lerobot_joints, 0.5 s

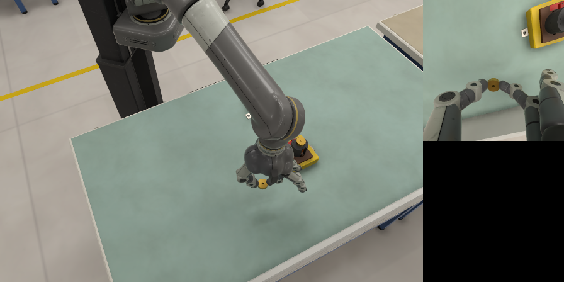R joints 54 52 21 65 -40 78 -79, 571 -477 128, 1 0 -100, 92 39 1, 20, tips 0 -23 175, 30 102 174, 0 20 177, -30 99 174. Torso joints 817. Base. Camera 573 -876 912, -18 51 -84, 95 30 -3
{"j1.pos": 54.5, "j2.pos": 52.5, "j3.pos": 21.3, "j4.pos": 64.5, "j5.pos": -40.1, "j6.pos": 77.6, "j7.pos": -78.5, "grip.pos": 13, "thumb_x.pos": 0.0, "thumb_y.pos": -22.9, "thumb_z.pos": 175.3, "index_x.pos": 30.3, "index_y.pos": 101.6, "index_z.pos": 174.2, "middle_x.pos": 0.0, "middle_y.pos": 20.4, "middle_z.pos": 177.2, "ring_x.pos": -30.3, "ring_y.pos": 99.3, "ring_z.pos": 174.2, "t1.pos": 817.1, "forward.pos": 0.0, "left.pos": 0.0, "turn_left.pos": 0.0}

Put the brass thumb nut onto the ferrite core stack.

{"j1.pos": 58.3, "j2.pos": 42.2, "j3.pos": 30.9, "j4.pos": 86.1, "j5.pos": -42.6, "j6.pos": 68.4, "j7.pos": -98.5, "grip.pos": 3, "thumb_x.pos": 0.0, "thumb_y.pos": -8.8, "thumb_z.pos": 170.4, "index_x.pos": 30.3, "index_y.pos": 107.6, "index_z.pos": 170.0, "middle_x.pos": 0.0, "middle_y.pos": -0.7, "middle_z.pos": 169.0, "ring_x.pos": -30.3, "ring_y.pos": 94.3, "ring_z.pos": 176.1, "t1.pos": 816.6, "forward.pos": 0.0, "left.pos": 0.0, "turn_left.pos": 0.0}
